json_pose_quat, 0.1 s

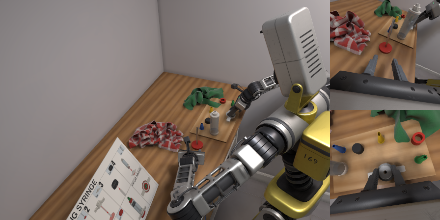R 458 -194 47, 49 20 -85, 37 -93 0, 37. L 383 171 65, 50 -68 -53, -81 -59 0, 40. Base. Camera -256 816 1036, 62 -48 -62, -66 -75 -8
{"right": {"position": [0.458, -0.194, 0.047], "rotation": [0.052, -0.944, -0.183, -0.271], "gripper": 0.037}, "left": {"position": [0.383, 0.171, 0.065], "rotation": [0.218, 0.781, -0.395, 0.432], "gripper": 0.040}, "base": [0.000, 0.000, 0.000]}

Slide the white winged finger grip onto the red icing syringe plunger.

{"right": {"position": [0.441, -0.188, 0.076], "rotation": [0.054, -0.943, -0.192, -0.266], "gripper": 0.029}}
